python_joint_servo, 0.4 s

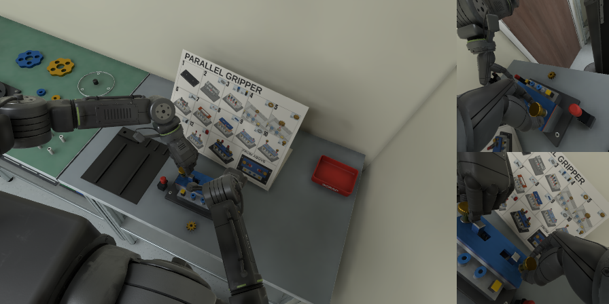R joints -2 28 -25 112 2 -66 41, 445 -199 97, 1 2 -100, 100 -9 0, 15, tips 12 20 105, 12 57 105, 5 36 62, -8 33 56, -18 33 50. L joints 56 6 -83 55 96 -64 -82, 466 -56 96, 2 3 -100, 50 86 4, 13, tips 12 -23 105, 12 -60 106, 6 -36 62, -8 -34 55, -18 -32 50. Torso joints 934. Base. Camera 70 -265 876, 53 11 -84, 28 -96 6
right.servo_j([-0.034, 0.496, -0.432, 1.950, 0.036, -1.157, 0.711])
right.gripper.move(0.015)
right.move_thumb(0.012, 0.020, 0.105)
right.move_index(0.012, 0.057, 0.105)
right.move_middle(0.005, 0.036, 0.062)
right.move_ring(-0.008, 0.033, 0.056)
right.move_little(-0.018, 0.033, 0.050)
left.servo_j([0.978, 0.112, -1.453, 0.967, 1.682, -1.123, -1.438])
left.gripper.move(0.013)
left.move_thumb(0.012, -0.023, 0.105)
left.move_index(0.012, -0.060, 0.106)
left.move_middle(0.006, -0.036, 0.062)
left.move_ring(-0.008, -0.034, 0.055)
left.move_little(-0.018, -0.032, 0.050)
torso.move(0.934)
base.move(0.000, 0.000, 0.000)

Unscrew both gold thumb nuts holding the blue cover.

right.servo_j([-0.042, 0.363, -0.402, 1.943, -0.168, -1.318, 0.874])
right.gripper.move(0.000)
right.move_thumb(0.013, 0.029, 0.102)
right.move_index(0.014, 0.048, 0.104)
right.move_middle(0.005, 0.036, 0.061)
right.move_ring(-0.008, 0.033, 0.054)
right.move_little(-0.018, 0.033, 0.049)
left.servo_j([1.000, 0.006, -1.438, 0.773, 1.745, -1.292, -1.740])
left.gripper.move(0.000)
left.move_thumb(0.014, -0.034, 0.101)
left.move_index(0.014, -0.046, 0.103)
left.move_middle(0.006, -0.036, 0.060)
left.move_ring(-0.008, -0.034, 0.053)
left.move_little(-0.017, -0.033, 0.048)
